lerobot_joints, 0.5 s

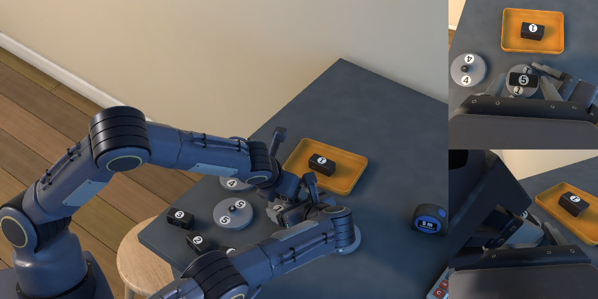R joints -22 92 -4 26 48 69 79, 585 247 888, -22 82 -52, 97 26 0, 89. L joints -40 55 -54 95 -3 26 53, 580 256 926, 35 36 -86, 71 -71 0, 73. Torso joints 524. Camera 357 -824 2162, 7 71 -70, 97 -20 -11
{"right_j1.pos": -22.5, "right_j2.pos": 91.7, "right_j3.pos": -4.5, "right_j4.pos": 26.0, "right_j5.pos": 47.6, "right_j6.pos": 69.1, "right_j7.pos": 79.5, "right_grip.pos": 81, "left_j1.pos": -40.3, "left_j2.pos": 54.6, "left_j3.pos": -54.4, "left_j4.pos": 94.5, "left_j5.pos": -3.2, "left_j6.pos": 26.3, "left_j7.pos": 52.5, "left_grip.pos": 67, "t1.pos": 524.4}

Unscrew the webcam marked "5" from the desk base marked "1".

{"right_j1.pos": -22.5, "right_j2.pos": 91.7, "right_j3.pos": -4.4, "right_j4.pos": 26.0, "right_j5.pos": 47.7, "right_j6.pos": 69.2, "right_j7.pos": 79.4, "right_grip.pos": 67, "left_j1.pos": -20.3, "left_j2.pos": 37.8, "left_j3.pos": -30.9, "left_j4.pos": 101.2, "left_j5.pos": -15.2, "left_j6.pos": 14.3, "left_j7.pos": 17.5, "left_grip.pos": 67, "t1.pos": 524.4}
